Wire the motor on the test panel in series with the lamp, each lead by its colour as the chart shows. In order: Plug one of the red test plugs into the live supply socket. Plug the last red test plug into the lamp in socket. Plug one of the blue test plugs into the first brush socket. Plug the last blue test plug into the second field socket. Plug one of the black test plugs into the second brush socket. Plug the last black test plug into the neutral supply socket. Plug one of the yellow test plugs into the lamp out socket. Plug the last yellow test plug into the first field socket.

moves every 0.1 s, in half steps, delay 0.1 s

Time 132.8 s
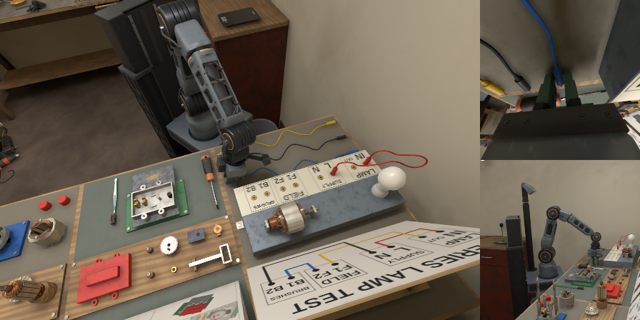C555 R478658339476597493528500404017e456564405

R500496500495500515500
R502496501493498526500
R503494503490500539500
R506494502485500548500
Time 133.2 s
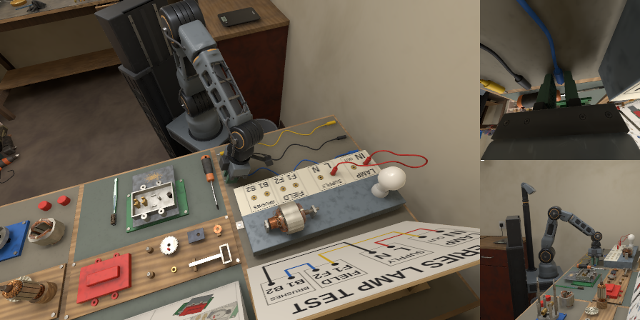C555 R478657339463592489529500404017e458565404

R506492502484500552500
R506494502485500548500
R506496502486500541500
R503498503491500529500
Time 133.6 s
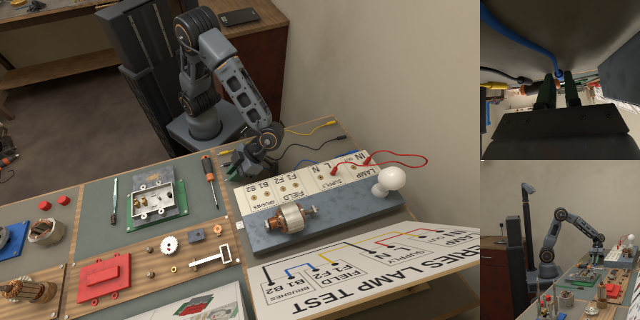C555 R480656339433571480529500404017e467568399

R502500501496500517500
R500500500498500509500
hold
hold
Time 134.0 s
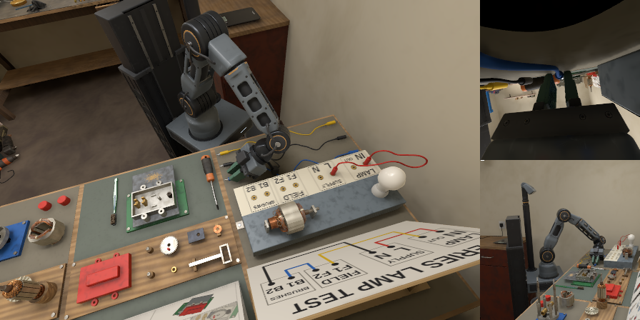C555 R480655339425561477529500404017e472570397

R500502500
R500504500
hold
hold
hold
R500502500500500500483
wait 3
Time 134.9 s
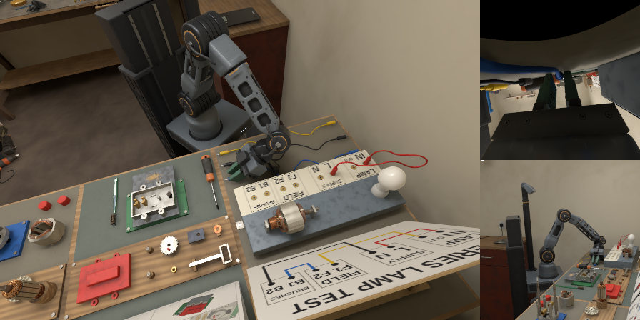C555 R480656339425561477529500404017e472570397

hold
hold
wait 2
R499482502
R499462504497502497500
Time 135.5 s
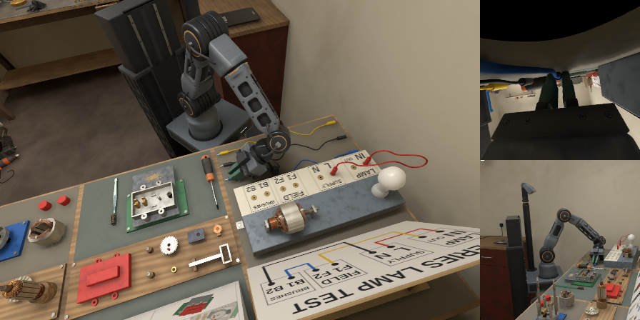C555 R480656340424561477529500404012e472570397

R503450505488504487500
R509448505477508472500
R513448503466516457500
R518452500461520448500
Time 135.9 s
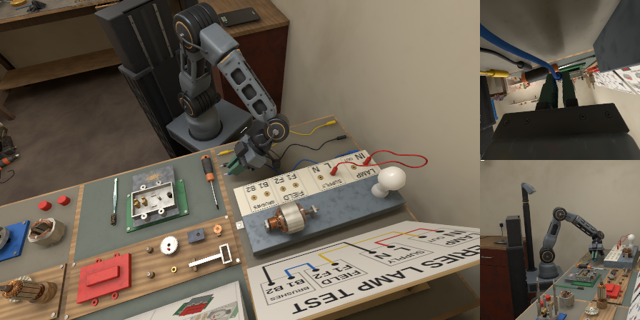C555 R481646341431567473525488404012e465566404

R521460497460524445500
R522466495464528443500
R522472493467530443500
R523476491470532443500
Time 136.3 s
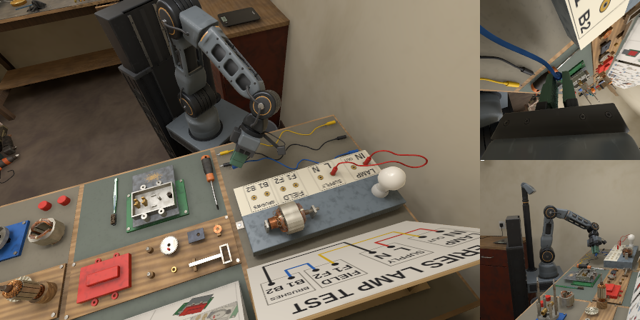C555 R485637340455581461496455411012e454563415

R526480491473534443500
R527484487477534441500
R529486485480536441500
R528488482483538440500
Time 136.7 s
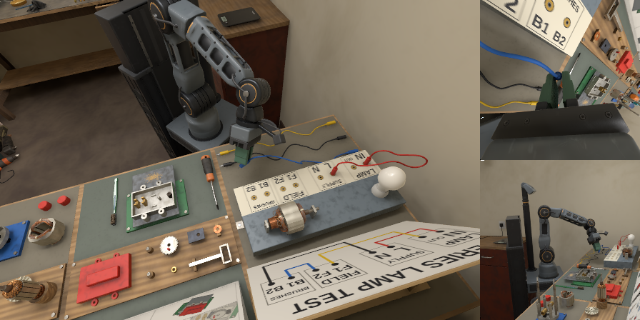C555 R491633338481585451454448428012e447562421

R530494481487538439500
R531498476491540440500
R533500471494540442500
R536506465497538445500
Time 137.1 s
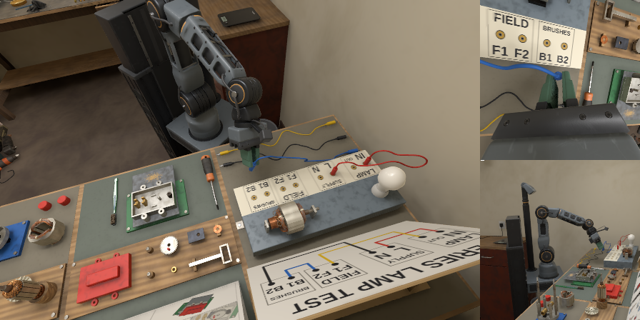C555 R496632334502583445420468449012e445562423

R534514458500528460500
R530520452501516477500
R521520457501506490500
R513516469
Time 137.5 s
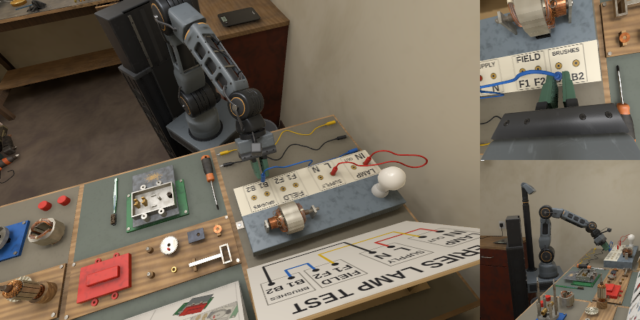C555 R504635325516579441404499472012e450562417

R506508484
hold
hold
hold
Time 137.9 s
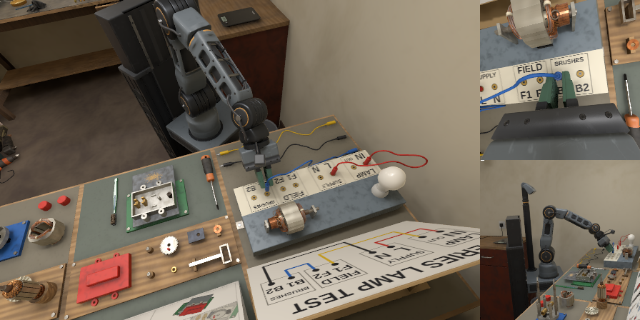C555 R506637320517579441404500472012e453563413

hold
hold
hold
R500510503
R500520503
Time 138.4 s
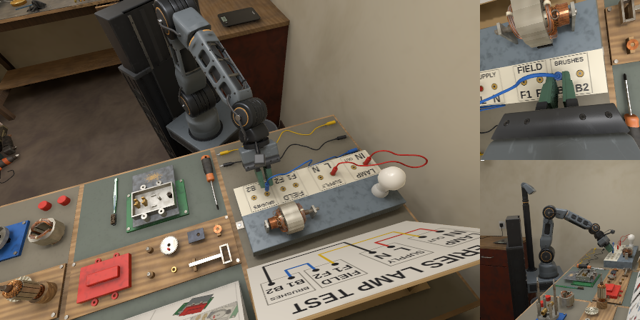C555 R506637320517579441404500472012e453563413

R502522501
R500514500
R500510500
R500510500
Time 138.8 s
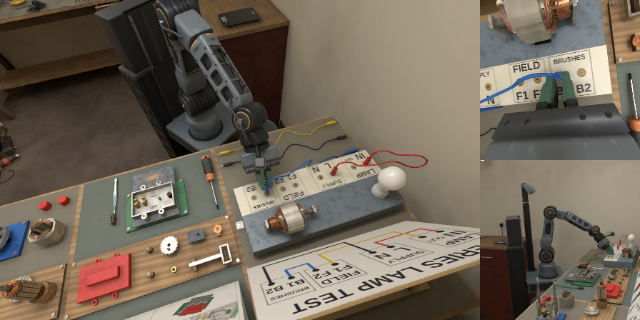C555 R506641321517579441404500472012e454563412

hold
hold
hold
hold
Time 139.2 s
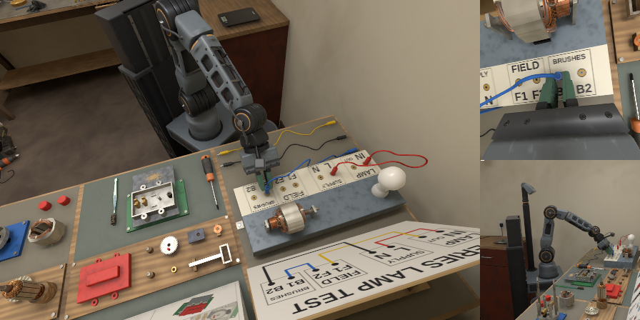C555 R506642321517579441404500472012e454563411

R499506502
R499510502
R500514500
R500518500
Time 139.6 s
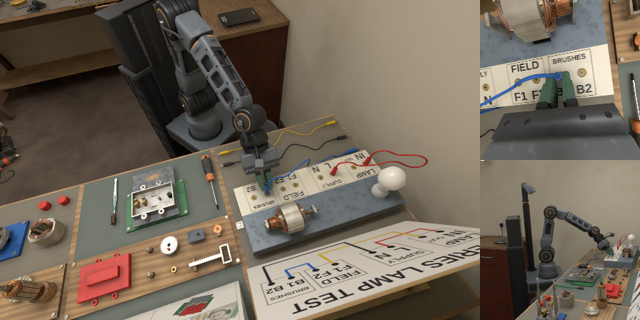C555 R506642321517578440404500472012e454563411

R500518500
R500520500
R500524500
R500528500
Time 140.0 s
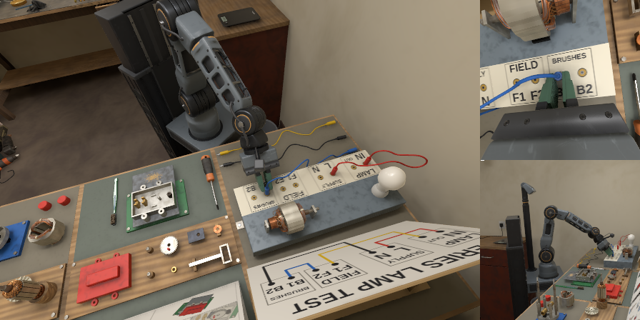C555 R506643321518578439404500472012e455563411

R500530500
R499528502
R499534502
R501500498502500501500
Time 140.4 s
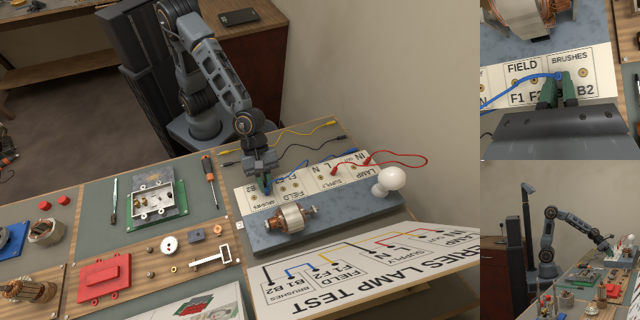C555 R506645321518577439404500472012e455563410

R500500500504502501500
hold
hold
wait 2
R499498502503500500500
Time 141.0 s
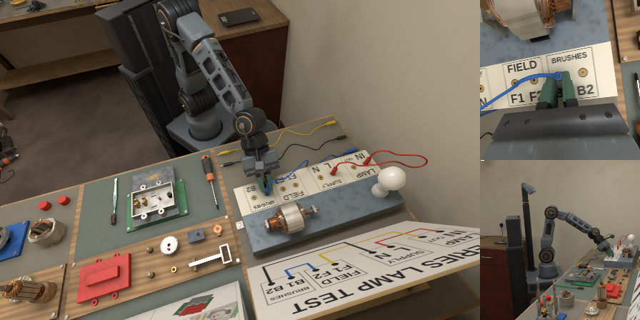C555 R506645321517578440404500472012e455563410

hold
R499496502
hold
hold
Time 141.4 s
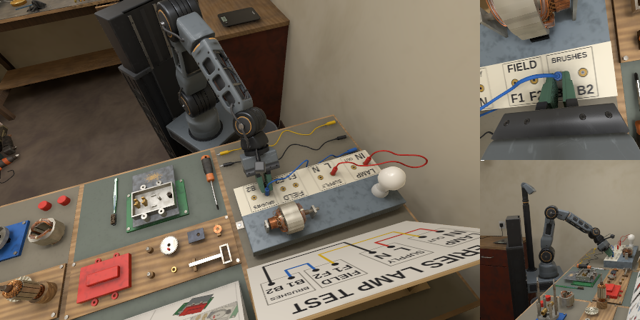C555 R506645321517579441404500472012e455563410

hold
hold
R500500500
hold
hold
hold
R500500500500500500516
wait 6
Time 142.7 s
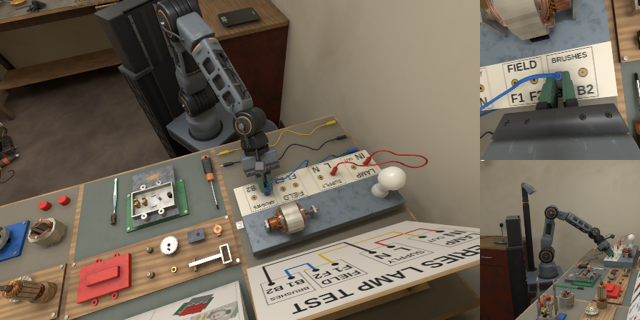C555 R506645321517579441404500472012e455563410

hold
hold
hold
hold
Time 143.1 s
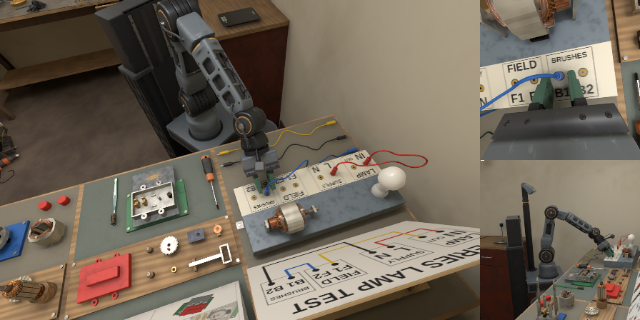C555 R506645321517579441404500472028e455563410

hold
R498482511500500500521
R500464524501502498500
R513452537503504490500
R529450543505510478500
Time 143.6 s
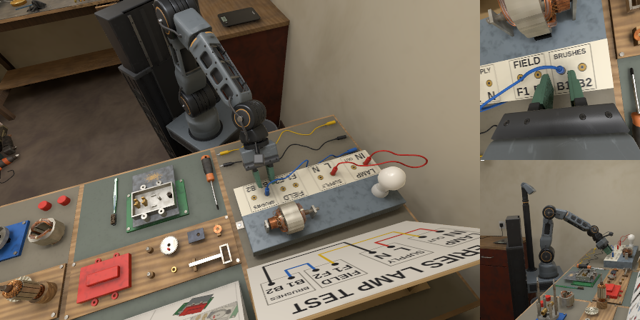C555 R507639324518579441404502473028e453563413

R546452550514518465500
R561460552525524453500
R569470549530526449500
R574478545535526451500
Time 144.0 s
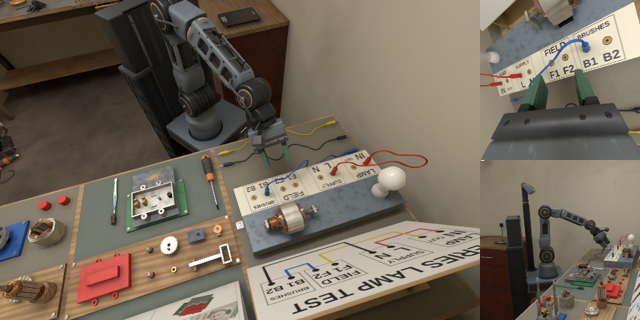C555 R517630335532579447406531490049e448562420

R577486542539526454500
R577492540542526457500
R577498540546526458500
R578502538549526461500
